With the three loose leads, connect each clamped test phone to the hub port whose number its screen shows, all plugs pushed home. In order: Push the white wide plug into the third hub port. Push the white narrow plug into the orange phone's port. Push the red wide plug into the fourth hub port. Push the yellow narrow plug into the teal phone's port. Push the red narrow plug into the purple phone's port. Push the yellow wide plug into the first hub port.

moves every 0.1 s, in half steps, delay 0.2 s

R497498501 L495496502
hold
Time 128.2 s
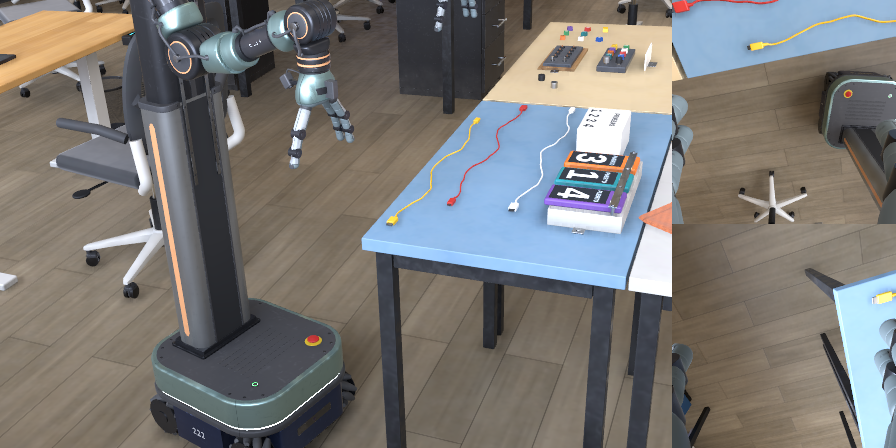C526 R481648634500600500561500579126t500425646i512574647m488574647e420611680 L560634802500600500439500421126t500575645i512426647m488426647e513546860

hold
R496498498
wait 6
B504501497
B513504489
B527507478
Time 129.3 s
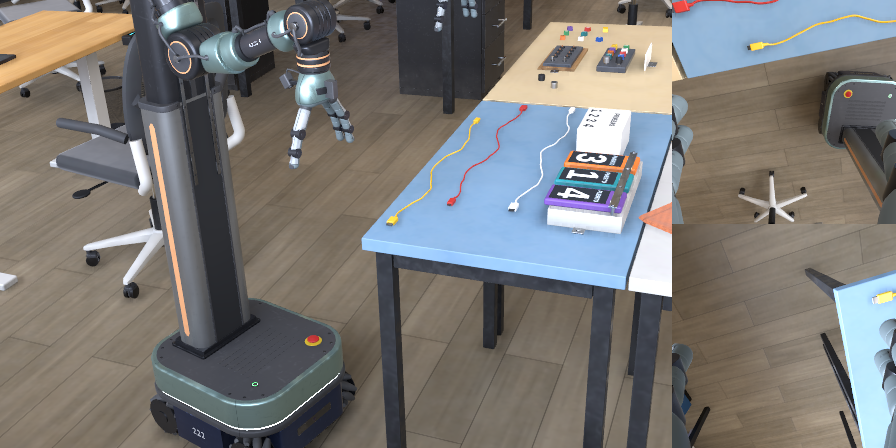C526 R481647634500600500561500579126t500425646i512574647m488574647e420611680 L560634802500600500439500421126t500575645i512426647m488426647e514546859

B540511467
B550513459
B556515454
B560515451
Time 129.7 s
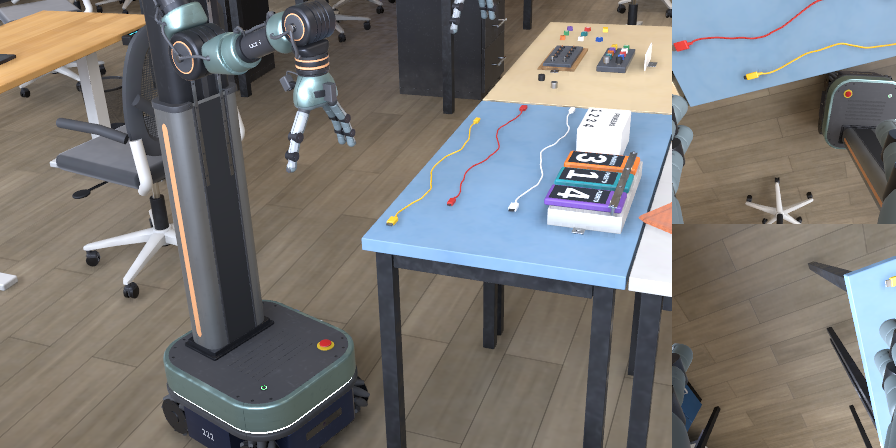C526 R483647623500600500567500574126t500425646i512574647m488574647e427611673 L575633784500600500433500426126t500575645i512426647m488426647e535546844

B559514452
B552512457
B544511463
B533509471
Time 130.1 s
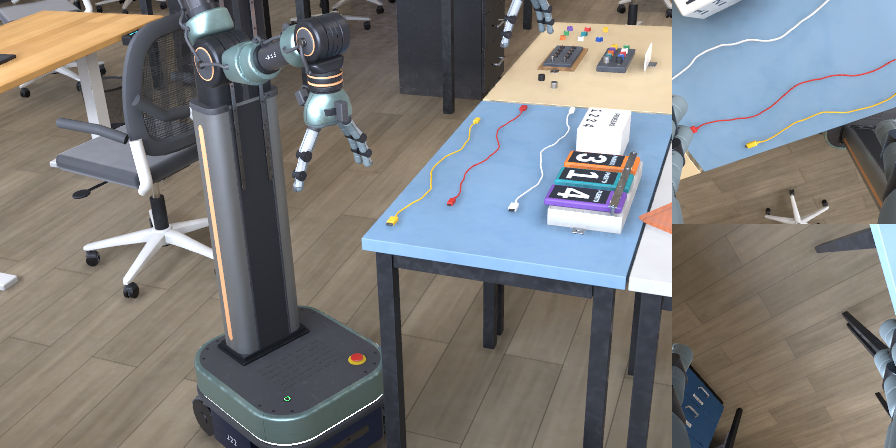C526 R487648602499600500577500564126t500425646i512574647m488574647e437611661 L601634749499600501423500436126t500575645i512426647m488426647e567546816

B520506482
hold
hold
hold
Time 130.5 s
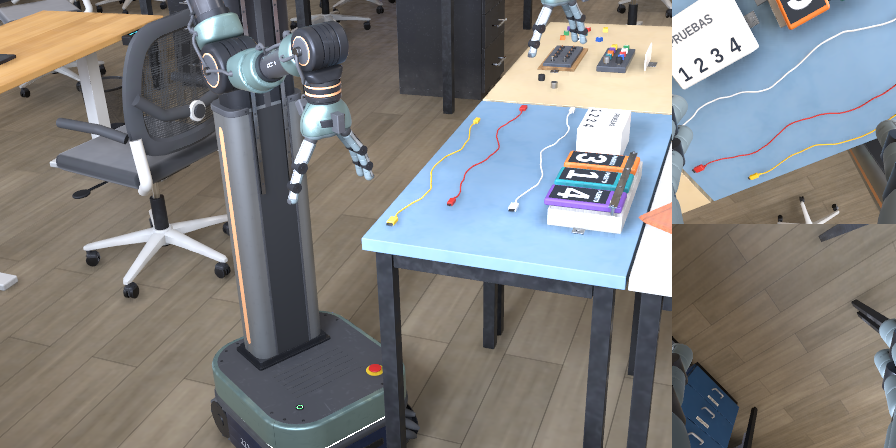C526 R487648594500600500580500560126t500425646i512574647m488574647e440612656 L609634734500600501420500441126t500575645i512426647m488426647e580546803

hold
hold
hold
hold
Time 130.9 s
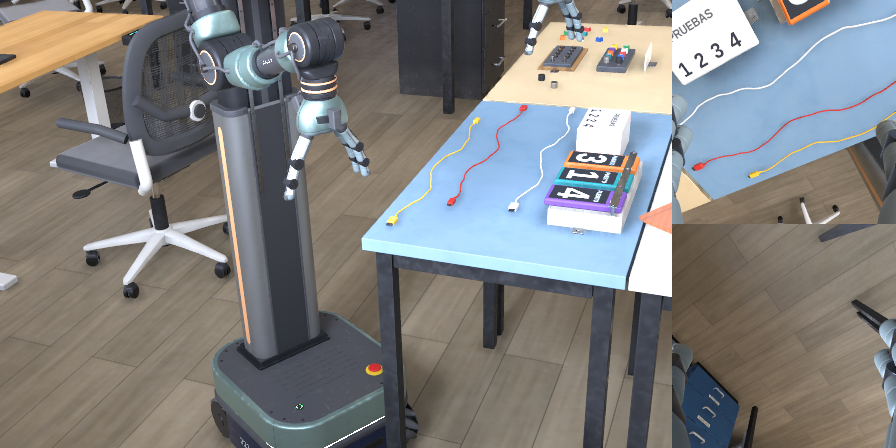C526 R485647596500600500580500560126t500425646i512574647m488574647e440611656 L607634736500600500420500441126t500575645i512426647m488426647e579546803

hold
hold
hold
L493500501500510500500t500498500i500502500m500502500e480570515
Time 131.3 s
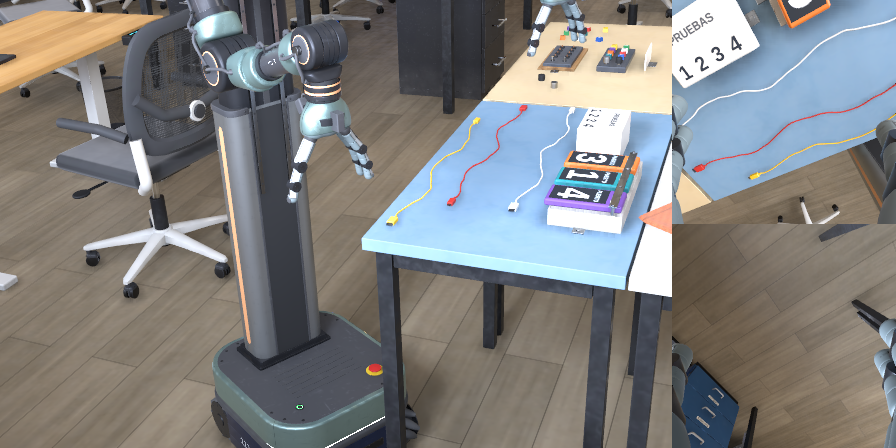C526 R486648595500600500580500560126t500425646i512574647m488574647e440611656 L608634735500600500420500441126t500575645i512426647m488426647e579546803

L490508493500518500500t500490500i500510500m500510500
L488514488500524500500t500488500i500512500m500512500
L489514486501530498500t500489500i500511500m500511500
L486514482500536500500t500492500i500511500m500511500
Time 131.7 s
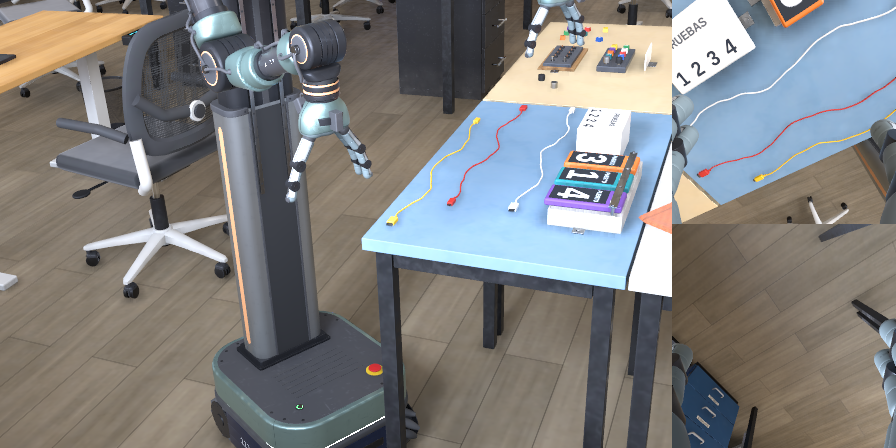C526 R486647595500600500580500560126t500425646i512574647m488574647e440611656 L607636734500600500414500449114t500566646i512435647m488435647e575563805

L484516482500540500500t500494500i500511500m500511500
L484518482500540500500t500495500i500511500m500511500
L484518482501540498500t500494500i500511500m500511500
L486518482501540498500t500493499i500511495m500511495
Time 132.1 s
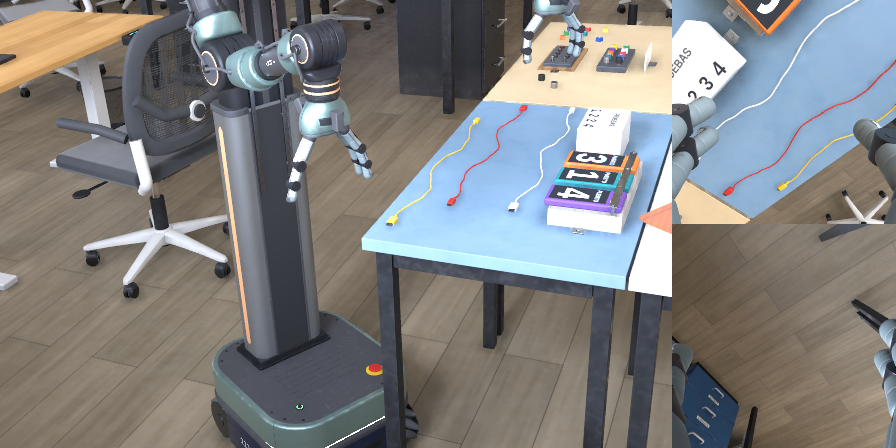C526 R486648595500600500580500560126t500425646i512574647m488574647e440611656 L605639730500600500403500474092t500557646i512448647m488448647e571579801

L486516482500540500500t500492500i500511491m500511491
L486518482500540500500t500492500i500513485m500513485
L487518481498540499500t500491496i500511488m500511488
L487518481498540499500t500491492i500511493m500511493
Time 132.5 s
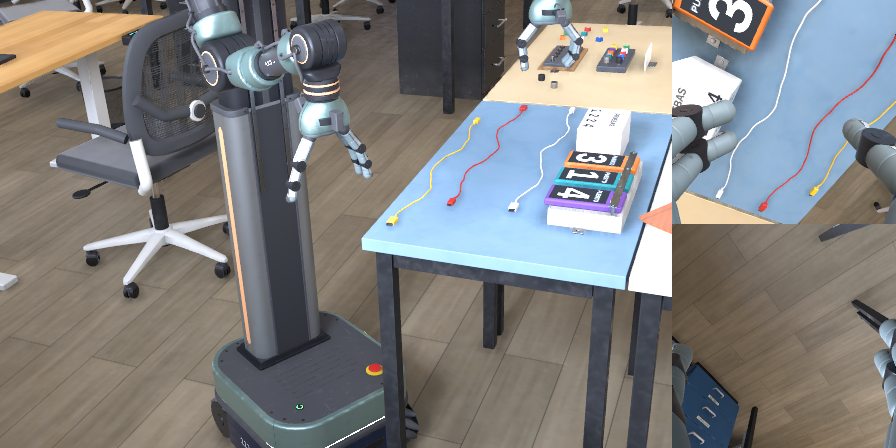C526 R486648595500600500580500560126t500425646i512574647m488574647e440611656 L603643726500600501400500502067t500549646i512464638m488464638e566589796

L487516481500540500500t500491489i500510498m500510498
L486516482500540500500t500488487i500506499m500506499
L486518482500540500500t500490491i500504500m500504500
L486518482500540500500t500492495i500502500m500502500
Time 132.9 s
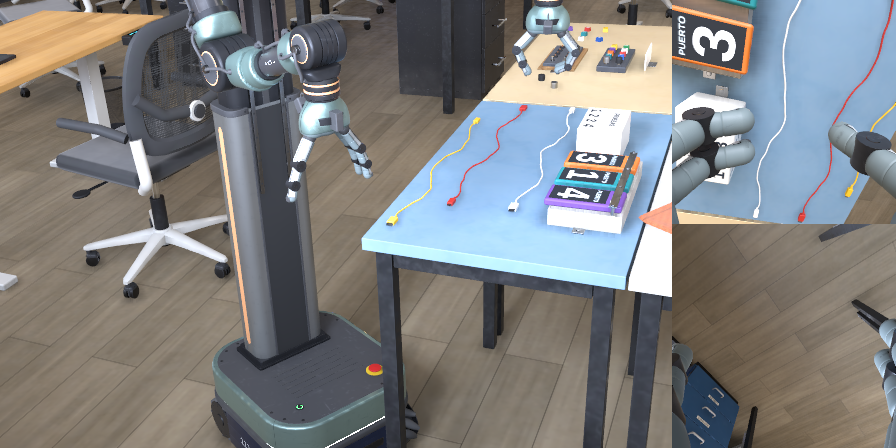C526 R486648595500600500580500560126t500425646i512574647m488574647e440611656 L601647722500600500405500530042t500535634i512476631m488476631e562597791

L487518481500542500500t500494499
L487516481499540497500t500495500
L487518481499540497500t500496500
L487518481500540500500
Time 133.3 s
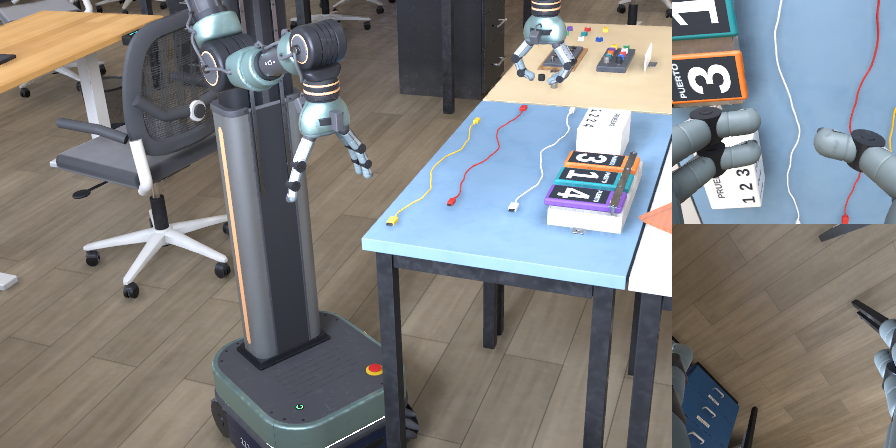C526 R486648595500600500580500560126t500425646i512574647m488574647e440611656 L598652718500600500417500556031t500526629i512478631m488478631e558603786

L486518482500540500500
L486516482500540500500t500499500
L487518481500540500500
L487516481500540500500
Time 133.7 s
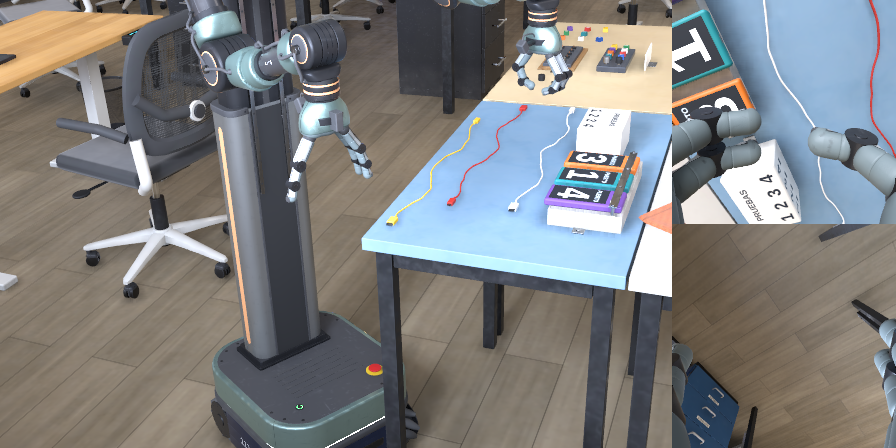C526 R486648595500600500580500560126t500425646i512574647m488574647e440611656 L596656714500600500437500578029t500524629i512478631m488478631e553608780

L487518481500540500500
L489516481498540499500
L487518481498540499500
L486518482500540500500
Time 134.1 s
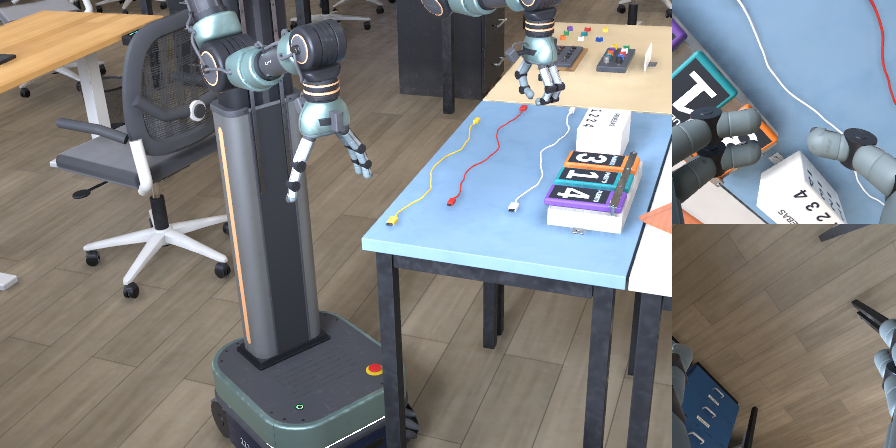C526 R486648595500600500580500560126t500425646i512574647m488574647e440611656 L594660709500600500461500592028t500523629i512478631m488478631e550612775

L486518482500540500500
L489516481500540500500
L489518481498540499500
L487518481498538499500
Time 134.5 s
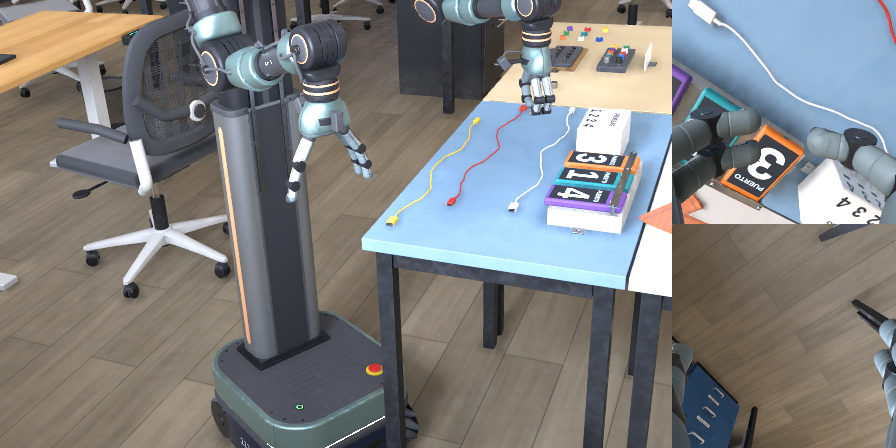C526 R486648595500600500580500560126t500425646i512574647m488574647e440611656 L592664706499600500489500599028t500523629i512478631m488478631e546615770

L486518482501538498500
L487516481501540498500
L487516481500540500500
L488518483500540500500
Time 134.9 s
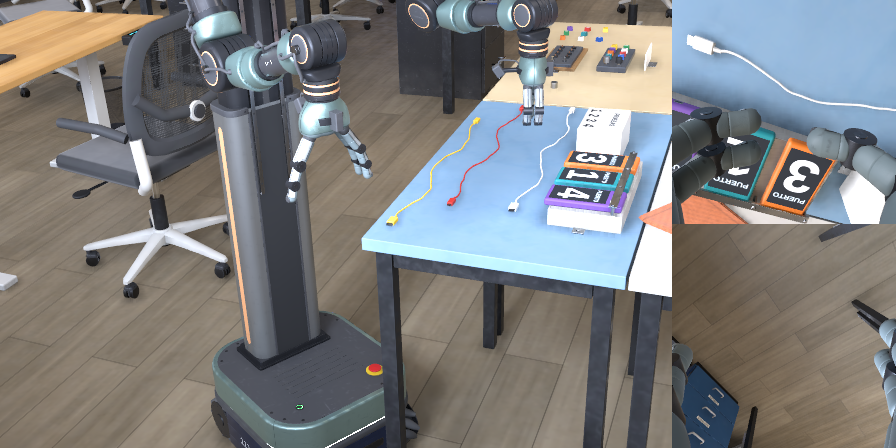C526 R486648595500600500580500560126t500425646i512574647m488574647e440611656 L590668701500600500517500599028t500523629i512478631m488478631e542617765

L489518481500542500500
L489518481498540499500
L489516481498540499500
L486518482500540500500
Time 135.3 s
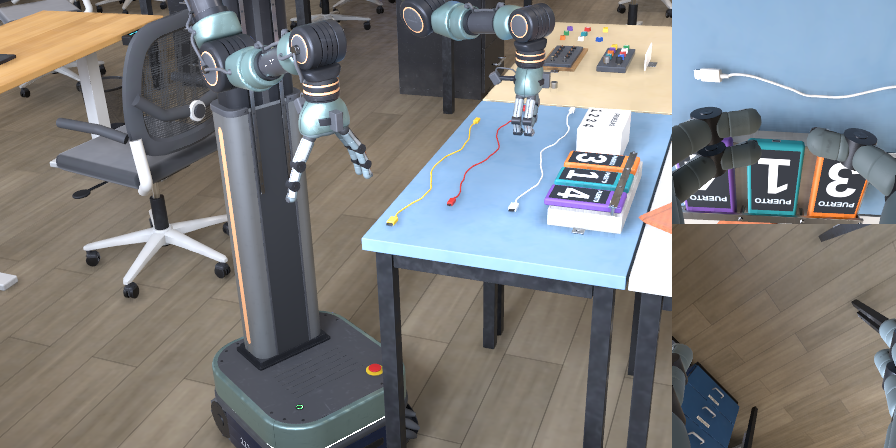C526 R486648595500600500580500560126t500425646i512574647m488574647e440611656 L588672697500600500545500589028t500523629i512478631m488478631e539618760

L486518482500540500500
L487518481500538500500
L489518481500540500500
L489516481500540500500
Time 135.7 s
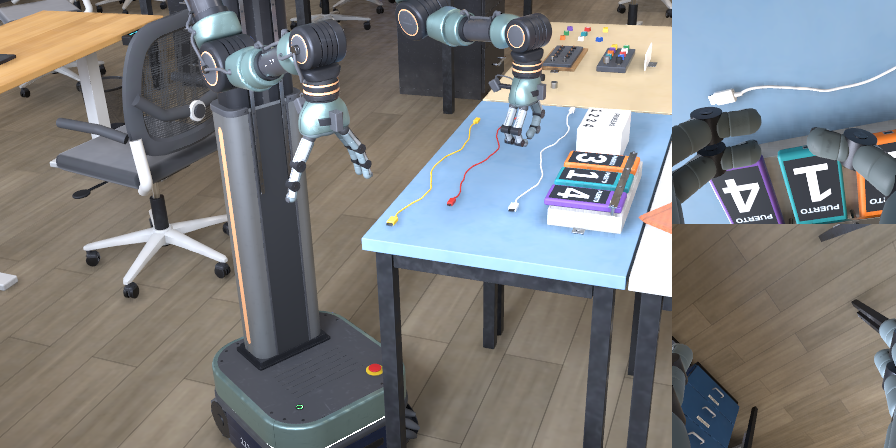C526 R486648595500600500580500560126t500425646i512574647m488574647e440612656 L585676693500600500568500573028t500523629i512478631m488478631e536619756

L488516483498540499500
L488518483498540499500
L488518483500540500500
L489518481500540500500
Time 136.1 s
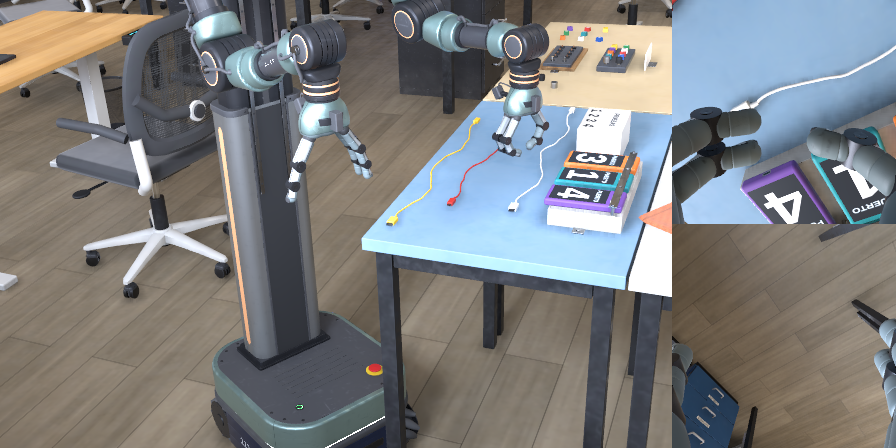C526 R486648595500600500580500560126t500425646i512574647m488574647e440612656 L583680690500600500586500551028t500523629i512478631m488478631e534620752

L489518481498538499500
L488520483500540500500
L488520483500540500500
L488518483500540500500
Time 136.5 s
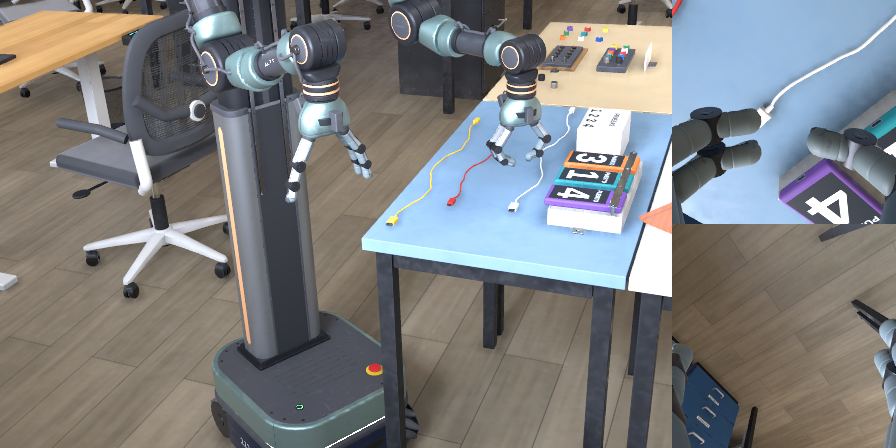C526 R486648595500600500580500560126t500425646i512574647m488574647e440612656 L581685686499600500597501525028t500523629i512478631m488478631e532619748

L490518484498540499500
L490520484498540499500
L490520484501540498500
R499498502 L489522486501540498500
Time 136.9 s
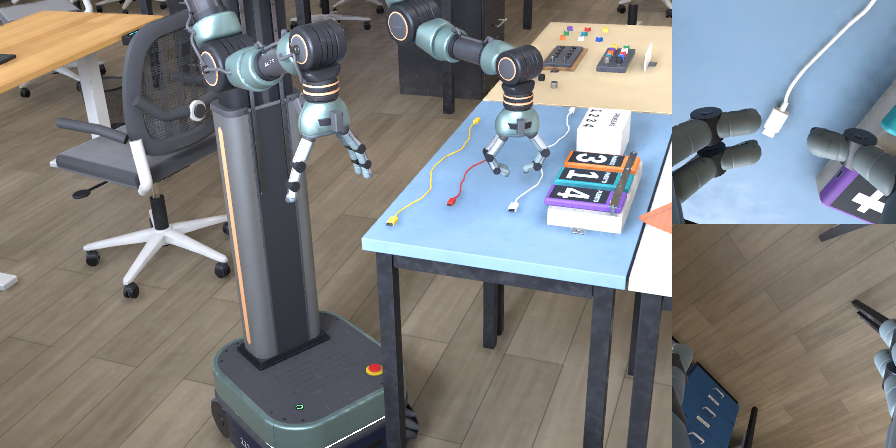C526 R486648595500600500580500560126t500425646i512574647m488574647e440612656 L579689682499600500600501496028t500523629i512478631m488478631e531619744

L489522486498540499500
L492524489500540500500
L494524493500534500500
L495526496500528500500
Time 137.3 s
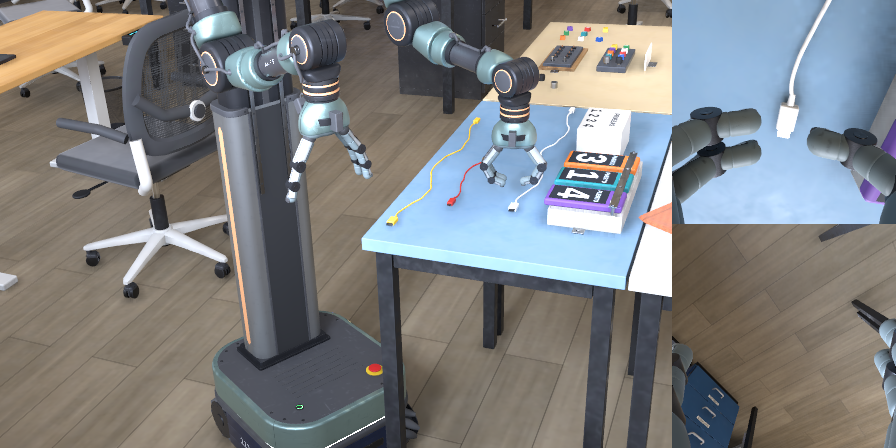C526 R486648595500600500580500560126t500425646i512574647m488574647e440611656 L578694679500600501595500468028t500523629i512478631m488478631e530618740

L498518499498518499500
hold
hold
hold
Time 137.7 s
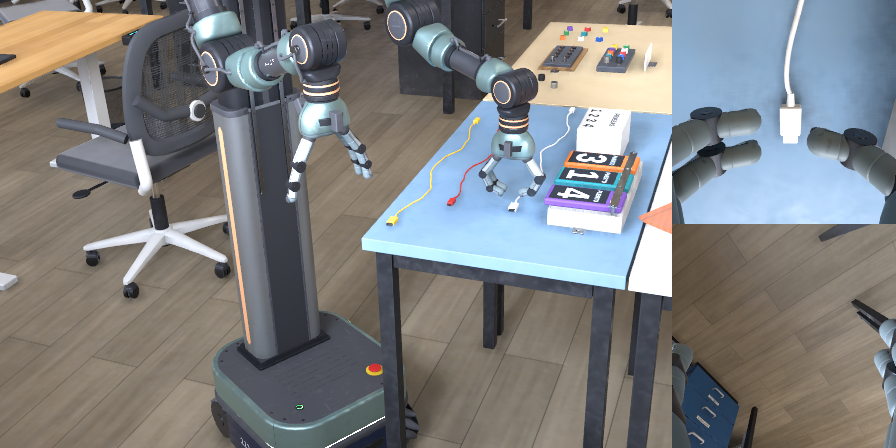C526 R486648595500600500580500560126t500425646i512574647m488574647e440611656 L577698678500600500589500455028t500523629i512478631m488478631e530618739

hold
hold
L497496501
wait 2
L498498504
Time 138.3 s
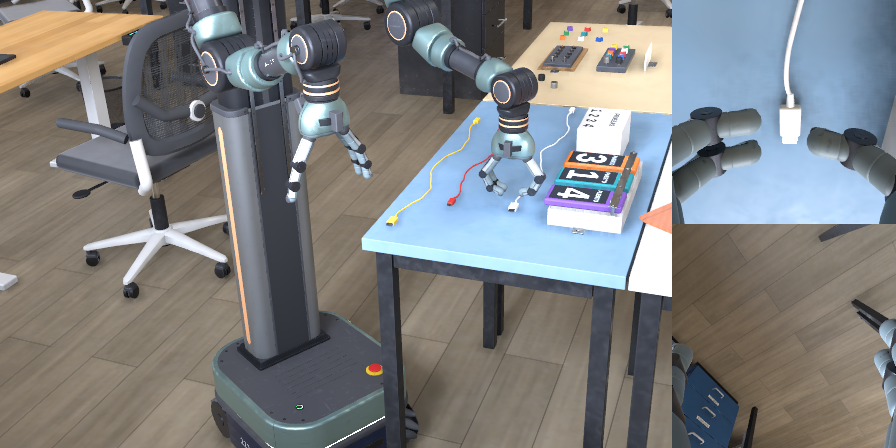C526 R486648595500600500580500560126t500425646i512574647m488574647e440611656 L577698678500600500590500456028t500523629i512478631m488478631e530618739

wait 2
L504510502
L506524501
L506534501
L504532502
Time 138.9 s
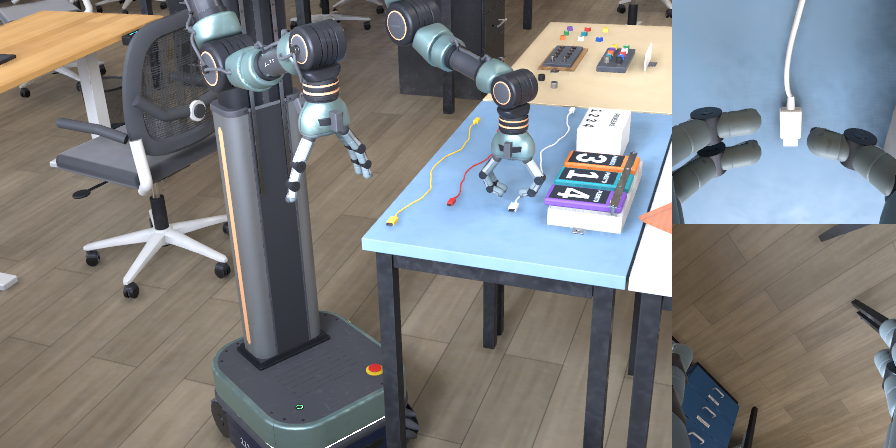C526 R486648595500600500580500560126t500425646i512574647m488574647e440611656 L578700678500600500590500456028t500523629i512478631m488478631e531617738

L501526503
L499516502
hold
L497502501
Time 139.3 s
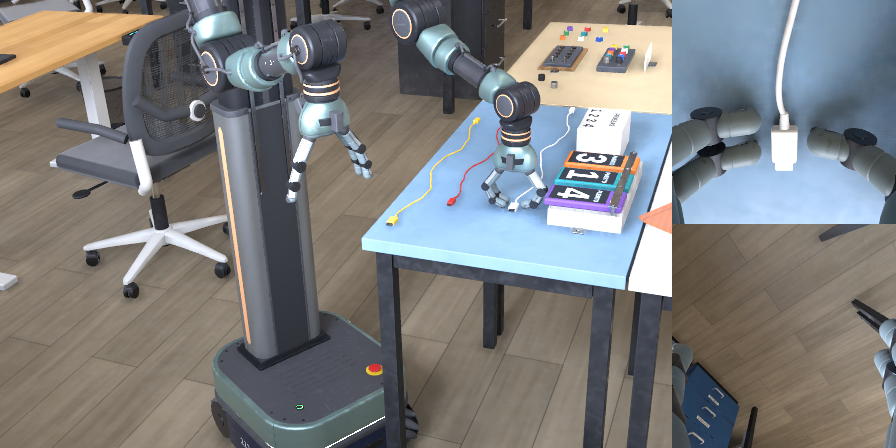C526 R486647595500600500580500560126t500425646i512574647m488574647e440611656 L579706678500600500590500456028t500523629i512478630m488478630e533616736

hold
hold
Lt500495500i500505500m500505500
hold
hold
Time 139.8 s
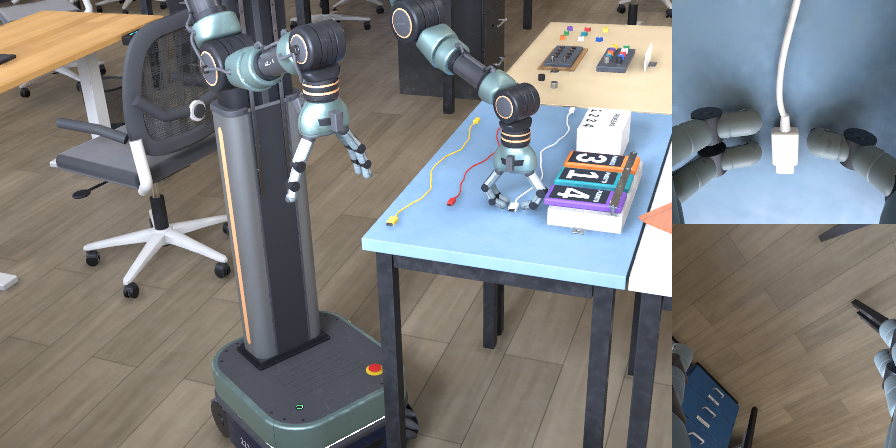C526 R486648595500600500580500560126t500425646i512574647m488574647e440611656 L579706678500600500590500456026t500522629i512479630m488479630e533616736

Lt500497501i500504501m500504501
Li500504501m500504501
Lt500497500i500504500m500504500
Lt500497500i500505500m500505500
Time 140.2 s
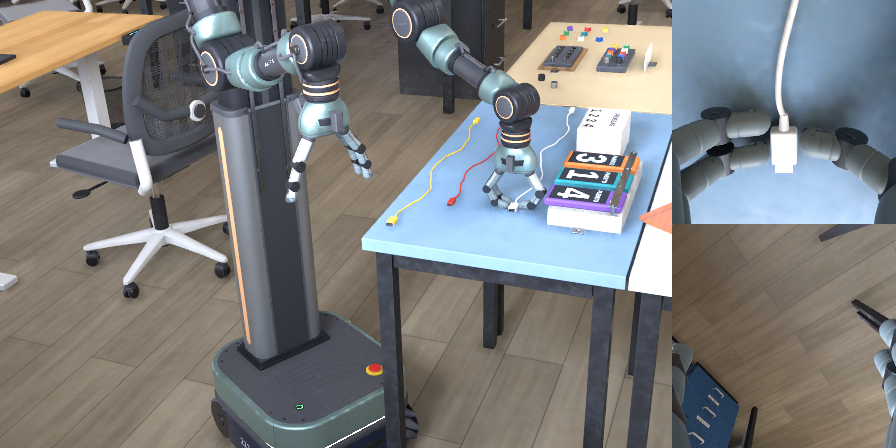C526 R486648595500600500580500560126t500425646i512574647m488574647e440611656 L579706678500600500590500456016t500517629i512485630m488485631e533616736

Lt500501500i500505500m500500501
Li500505500m500499500
Li500505500
Li500502500
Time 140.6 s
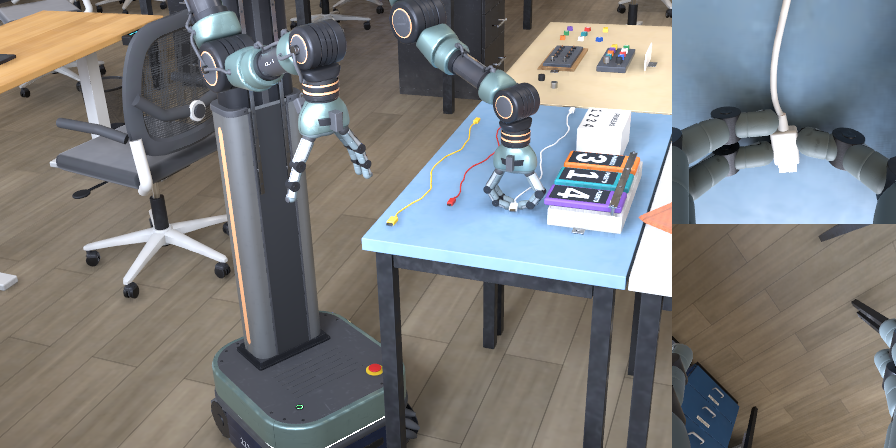C526 R486648595500600500580500560126t500425646i512574647m488574647e440611656 L579706678500600500590500456012t500517629i512490630m488487630e533616736

Lt500493497i500504498m500505498
Lt500486493i500509495m500511495
L499502502t500482489i500513492m500514492
L499492502499498502500t500483490m500514493
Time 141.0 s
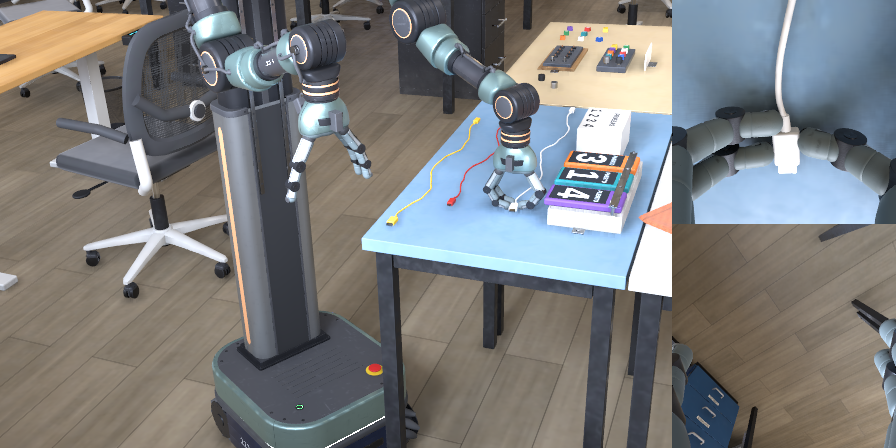C526 R486648595500600500580500560126t500425646i512574647m488574647e440611656 L578706678500600500590500456010t500516629i512491630m488487630e533616736

L498474504499492502500
L501456512500484500500i500513493
L507442528500472500500t500483489m500515492
L515444549500464500500
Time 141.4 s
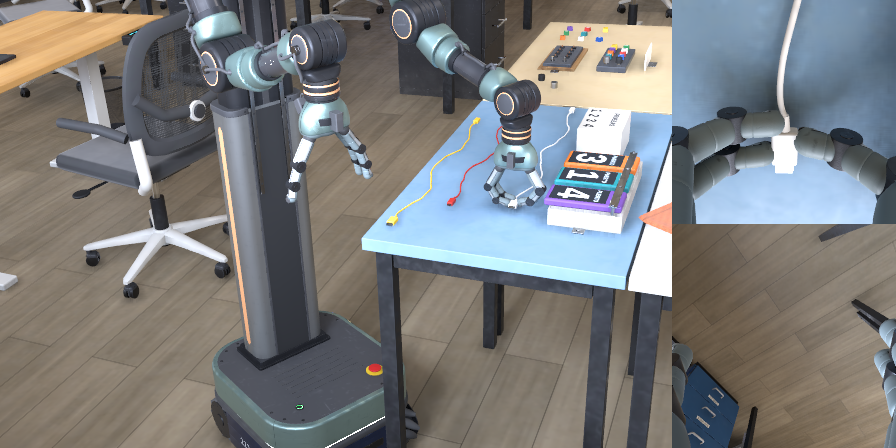C526 R486648595500600500580500560126t500425646i512574647m488574647e440611656 L579702679500600500592500461008t500515629i512492630m488487630e532617738

L521456567500462500500
L524472580502460501500
L528482586502460501500
L527490583500462500500
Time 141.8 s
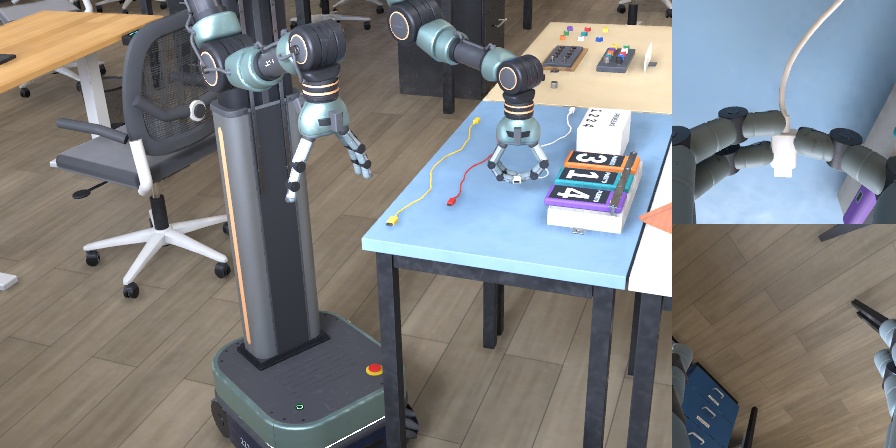C526 R486648595500600500580500560126t500425646i512574647m488574647e440612656 L583693691500600500599500486008t500515629i512493630m488487630e532620752

L528494586500462500500
L526496585500462500500
L526496585500462500500
L524494584500462500500
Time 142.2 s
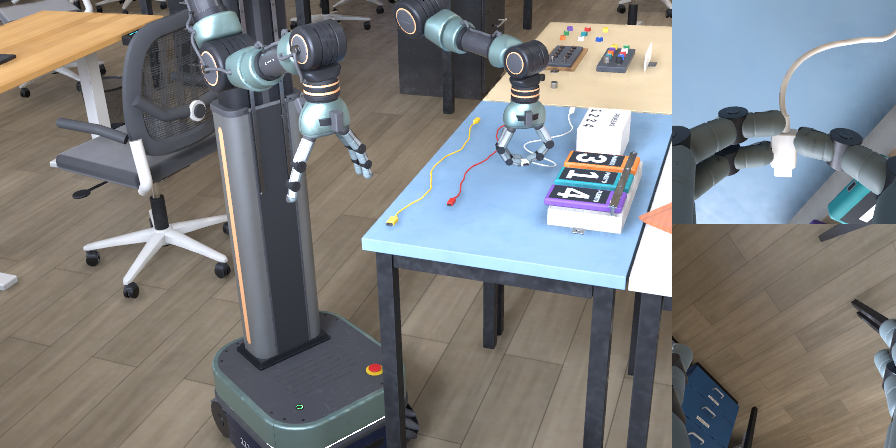C526 R486648595500600500580500560126t500425646i512574647m488574647e440611656 L589692708500600500599500514008t500515629i512493630m488487630e537619768

L527494588500460500500
L528496586500462500500
L527496583500462500500
L525494583500462500500
